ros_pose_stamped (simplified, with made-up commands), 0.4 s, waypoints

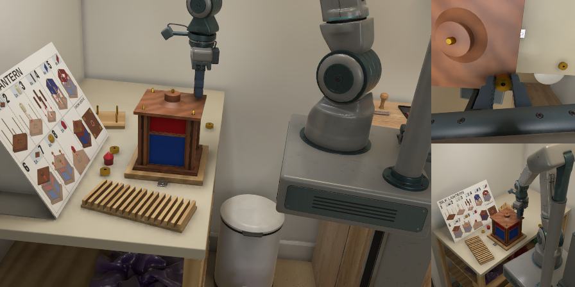R 415 -99 192, 0 0 -100, 28 -96 0, 25. Base. Camera 171 1045 619, 14 -89 -44, -98 -20 8
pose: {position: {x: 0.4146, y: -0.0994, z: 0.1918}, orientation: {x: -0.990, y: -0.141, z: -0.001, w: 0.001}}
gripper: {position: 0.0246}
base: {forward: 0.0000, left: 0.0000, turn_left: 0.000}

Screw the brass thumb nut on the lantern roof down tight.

pose: {position: {x: 0.4144, y: -0.0992, z: 0.1927}, orientation: {x: -0.940, y: 0.342, z: -0.001, w: 0.001}}
gripper: {position: 0.0003}
base: {forward: -0.0003, left: 0.0000, turn_left: 0.000}
